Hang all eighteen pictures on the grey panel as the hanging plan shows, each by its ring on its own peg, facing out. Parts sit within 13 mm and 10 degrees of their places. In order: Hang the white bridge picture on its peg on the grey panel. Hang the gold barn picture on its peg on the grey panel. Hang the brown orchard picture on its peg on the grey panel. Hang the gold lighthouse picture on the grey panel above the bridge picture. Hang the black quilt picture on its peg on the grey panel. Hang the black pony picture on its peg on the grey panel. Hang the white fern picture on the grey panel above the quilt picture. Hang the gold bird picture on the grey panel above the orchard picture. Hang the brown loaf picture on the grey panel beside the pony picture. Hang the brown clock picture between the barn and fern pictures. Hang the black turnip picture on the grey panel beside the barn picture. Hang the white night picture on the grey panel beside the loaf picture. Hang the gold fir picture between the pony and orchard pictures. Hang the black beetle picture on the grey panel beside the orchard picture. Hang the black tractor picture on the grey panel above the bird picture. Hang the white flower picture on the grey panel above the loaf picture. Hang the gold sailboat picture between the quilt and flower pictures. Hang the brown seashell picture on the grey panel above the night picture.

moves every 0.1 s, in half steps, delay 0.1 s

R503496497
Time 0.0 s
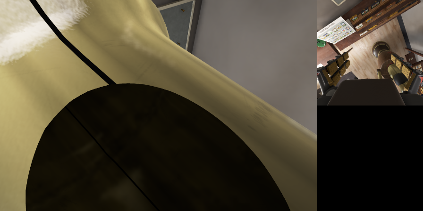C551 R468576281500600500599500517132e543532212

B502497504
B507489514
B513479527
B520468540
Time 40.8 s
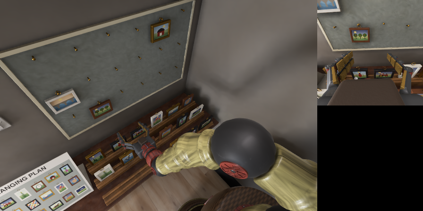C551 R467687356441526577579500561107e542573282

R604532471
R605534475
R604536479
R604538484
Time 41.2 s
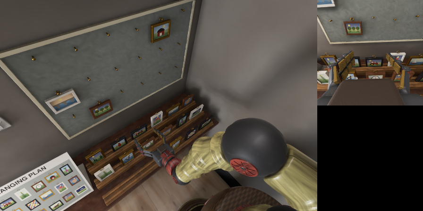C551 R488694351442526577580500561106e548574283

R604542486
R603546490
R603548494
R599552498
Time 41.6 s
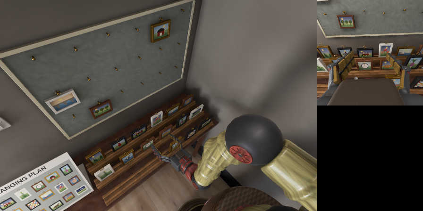C551 R510704348442526577580500561106e553580290

R595556503501502502500
R590560509
R577558515
R561554517
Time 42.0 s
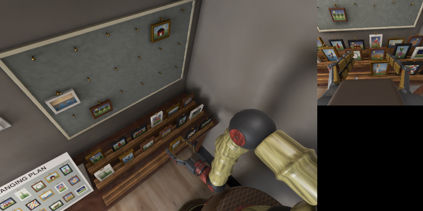C551 R529716349442526577580500560106e564594303

R544544516e537550554
R526530511e518534547
R512516507
hold
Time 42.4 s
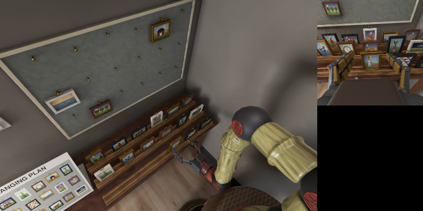C551 R537725353442526577580500560106e573605315

R502496499
hold
hold
hold
hold
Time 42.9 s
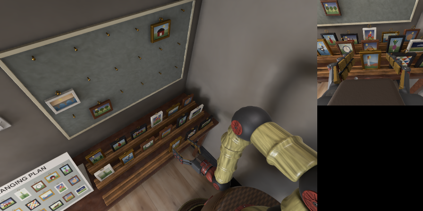C551 R537726353442526577580500560106e573605315

R499498498
hold
hold
R500496500
hold
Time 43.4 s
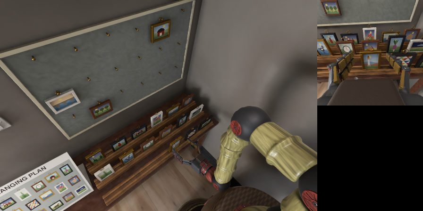C551 R537726353442526577580500560106e573606315

R500498500
R498508507
R494518514
R486528523
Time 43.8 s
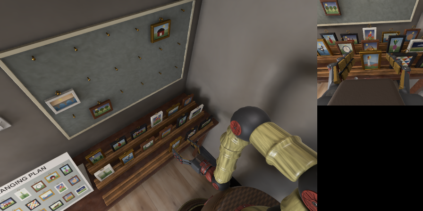C551 R537726354442526577580500560106e573606316

R479530529
R481524527
R485514521498500501472
R493504512
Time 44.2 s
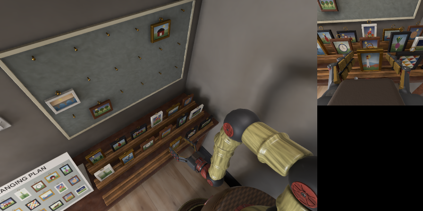C551 R533733359442525577580500560106e569612318

R497498505
hold
hold
hold
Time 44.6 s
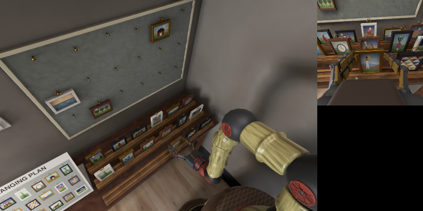C551 R532734361442526577580501560101e569613318

hold
hold
hold
R501484498
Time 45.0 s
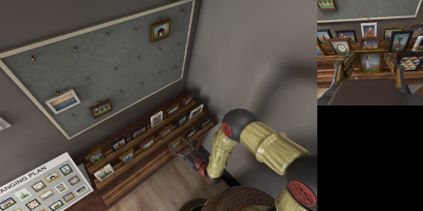C551 R532734361442526577580501560089e569613318

R501468498
R498442499502500499500
R492420500
R475402501
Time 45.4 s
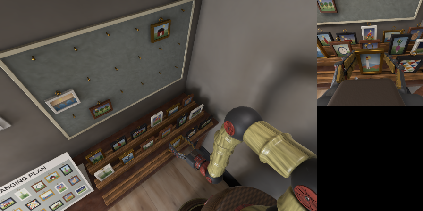C551 R531728361442526577580500560089e569606316

R460396499
R446398500
R435402500
R429408500
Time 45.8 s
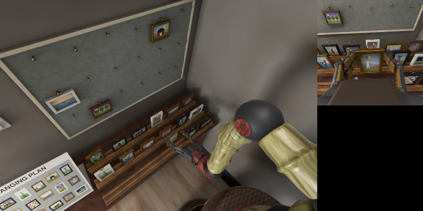C551 R524707361442526577580500560089e566585305

R427410499
R427412499
R425414499500498500500
R423416500
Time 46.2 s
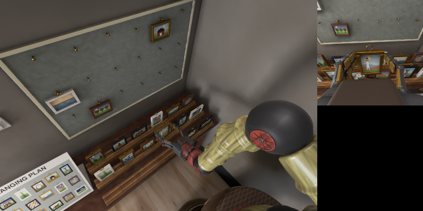C551 R508689361442526578580500560089e562569290

R420416499
R418418499
R418420499
R418422499
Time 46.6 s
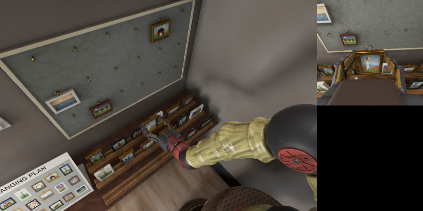C551 R490672361442526577580500560089e562558278

R418422499
R416422500
R416424498
R416422498
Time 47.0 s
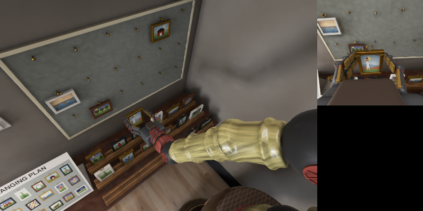C551 R472656360442526577580500560089e561552272

R416424498
R416424498
R414426498
R414424498
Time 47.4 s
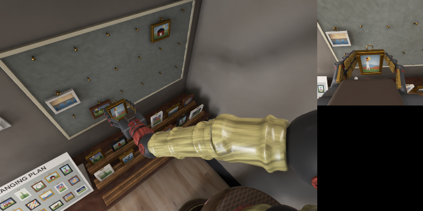C551 R453640360442526577580500560089e558549270

R414426498
R414426498
R414428498
R414426498
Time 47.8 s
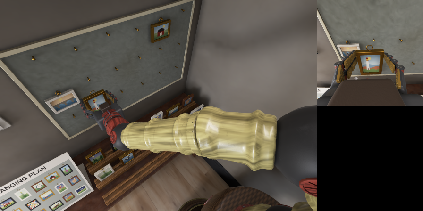C551 R434625360442526577580500560089e552548269

R414428498
R416428498
R418430497
R427436499
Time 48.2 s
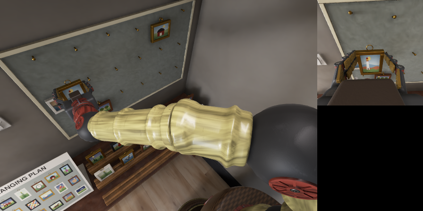C551 R414611360442527577580500560089e543548270

R441448499
R462462499
R481474499502500501500
R496486499
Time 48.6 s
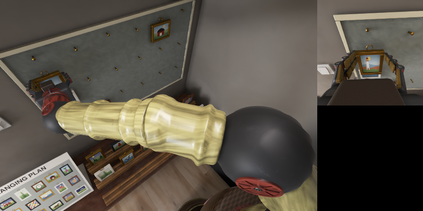C551 R400601359442526577580500560089e535551271

R502492499
hold
hold
hold
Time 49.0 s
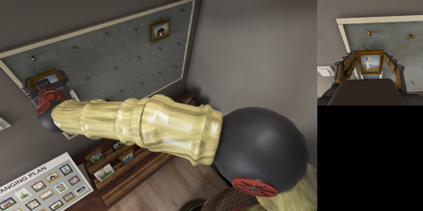C551 R399599359442526577580500560089e535551271

hold
R506494498
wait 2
R506496500
hold
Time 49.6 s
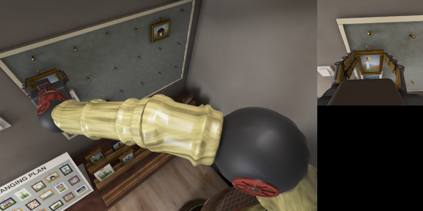C551 R399599359442526577580500560089e535551271

hold
R503484503
R500470506
R497458511
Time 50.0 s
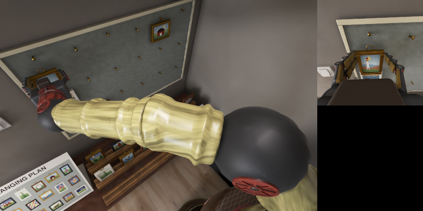C551 R399598360442526577580500560089e535551271

R496456514
R496464514
R494474514
R492486517
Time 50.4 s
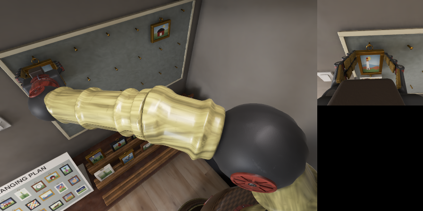C551 R398590363442526577580500560089e534550272

R491494517
R492498515
R497500509
R501502504
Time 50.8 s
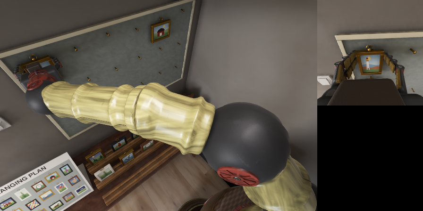C551 R395590366442526577580500560089e532552274

R504500501
hold
hold
R504500501499500498512
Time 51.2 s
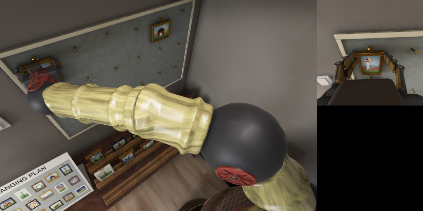C551 R395591367442525577580500560089e531553275

hold
hold
hold
hold
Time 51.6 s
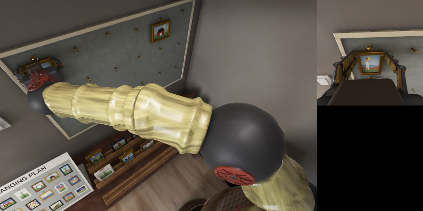C551 R395591367442526577580499560097e531553275

hold
R508494491
R514496483
R530498468
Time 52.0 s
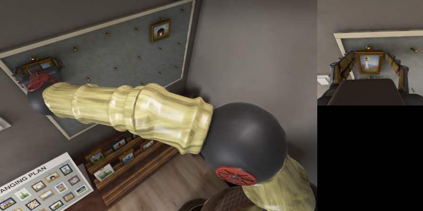C551 R395591366442526577580499560101e531553274

R550502450
R571512443
R588528451
R595546463498502501515
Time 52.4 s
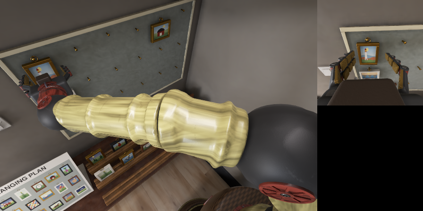C551 R406593356441525577580500561101e540547269

R597558475
R595564482
R595566488
R596564492
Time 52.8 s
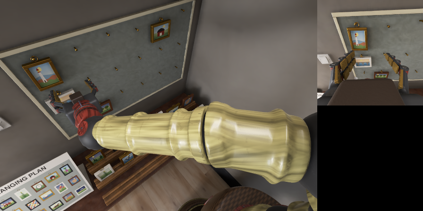C551 R426606350441525577580500560101e553542264

R596566494
R597568496
R596568499
R593568504
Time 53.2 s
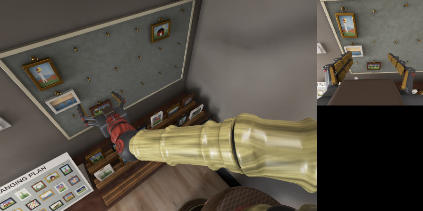C551 R446621349442526577580500560116e563542262

R593570504
R593572504
R592570506
R590570507500500500500
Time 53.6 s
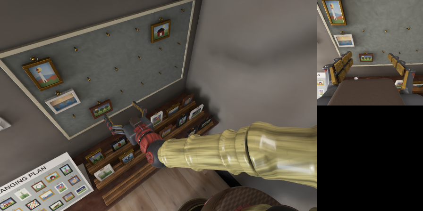C551 R465636350442526577580500560116e569543262

R590570509
R590570509
R590570509
R589572511
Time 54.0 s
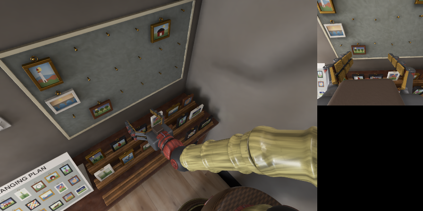C551 R483652352441526577579500561116e572547264

R588572514
R588572514
R588572514
R588572514
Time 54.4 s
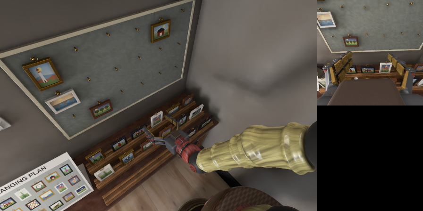C551 R502668355441526577579500561116e571553272

R588574515
R587574518
R587574518
R585572519
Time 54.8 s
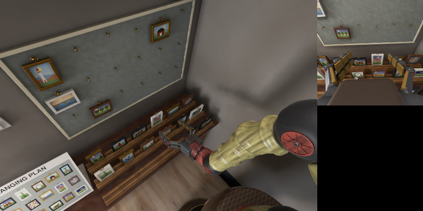C551 R520684359441526577579500561116e571563285

R585572519
R583574521
R584574523
R583574525498502501500
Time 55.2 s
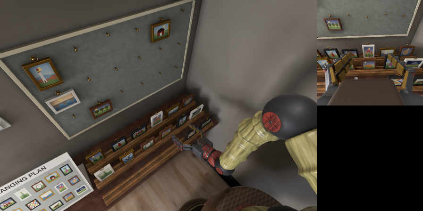C551 R537701363441526577579500561116e578577302

R581576526
R579576527500502500500
R577574527
R569568528
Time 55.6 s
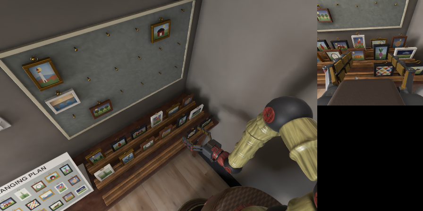C551 R554717369441525577580500561116e593594315

R559558524
R543544518
R527528513
R514514506
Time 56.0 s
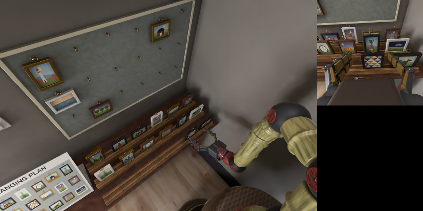C551 R566729375441525577580500560116e606607321

hold
hold
hold
hold
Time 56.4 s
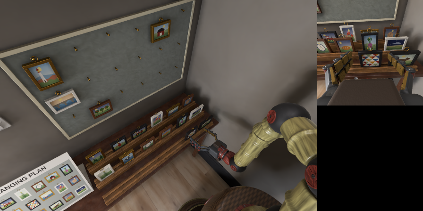C551 R567731375442526577580500560116e607609322

hold
R497496497
hold
R497498497
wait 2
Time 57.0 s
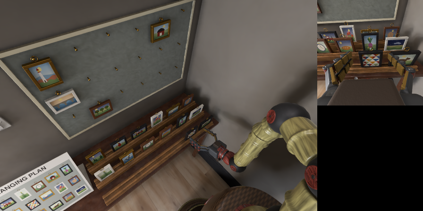C551 R566731375442526577580500560116e607609322

R495506506
R490516515
R482528524
R479532529
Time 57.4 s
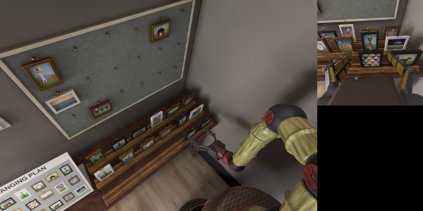C551 R565733377442526577580500560116e606611323

R480524525
R485512519500500500472
R491502511
R495498506
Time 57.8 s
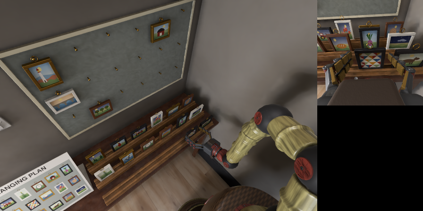C551 R561739383442526577580500560116e602617326

hold
hold
hold
hold
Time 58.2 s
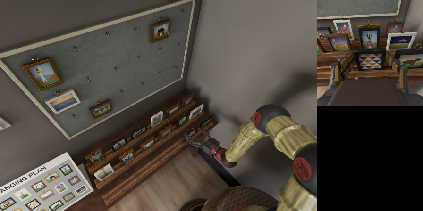C551 R561739384442526577580500560100e601617327

hold
hold
R499486498
R499470498
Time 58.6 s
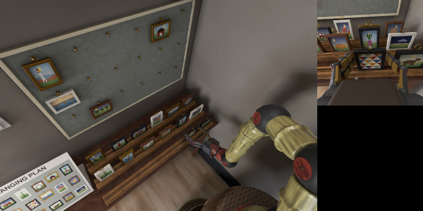C551 R561739384442526577580500560099e601617327

R498444499
R494422500
R480406502
R463400503
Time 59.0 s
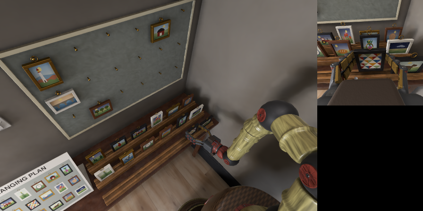C551 R560731384442526577580500560099e600607323

R449402505
R440408508
R431414508
R426418510
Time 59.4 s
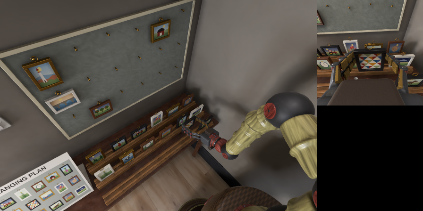C551 R552711385442527577580500560099e591588315

R421420509
R419424509
R417426510
R415428511
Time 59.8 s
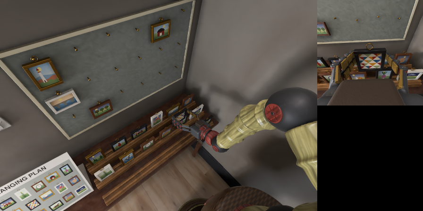C551 R536695387442526577580500560099e580575305

R415430511
R414434511500498500500
R412436514
R412436514
